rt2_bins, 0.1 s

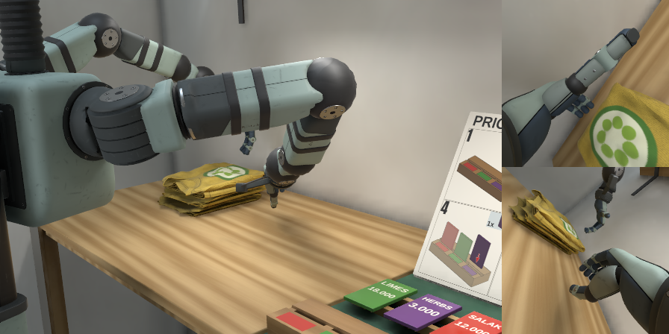R 542 -120 60, 36 31 -88, 66 58 48, 28, tips 13 19 104, 18 60 105, 3 60 105, -10 60 102. L 680 71 117, -3 2 -100, -91 42 4, 32, tips 103 -5 29, 18 -50 106, 4 -50 105, -10 -51 102. Base. Camera -589 -969 465, 76 61 -23, 61 -79 -5

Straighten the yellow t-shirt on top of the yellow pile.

0 128 128 128 128 128 128 166 128 128 128 128 128 128 128 128 128 128 128 128 132 127 125 128 129 136 153 128 128 128 128 128 128 128 128 128 128 128 128 128 128 128
